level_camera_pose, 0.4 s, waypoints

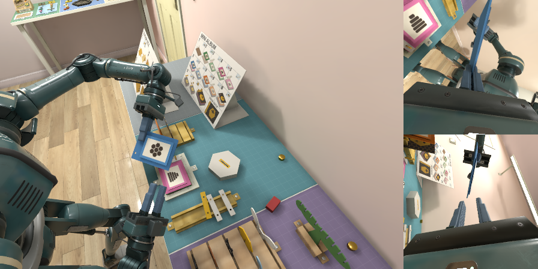R -164 550 286, 30 -42 86, -53 -82 -22, 26. L -218 498 435, -25 50 -83, -20 -86 -46, 2. Base. Camera 711, -5 75 66, 100 7 0
R459637321530458586447418478026 L445625359475550417480414454002 B500500500

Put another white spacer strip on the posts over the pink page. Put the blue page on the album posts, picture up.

R459639324533450580480413454026 L447625355475550417480414454000 B501500500
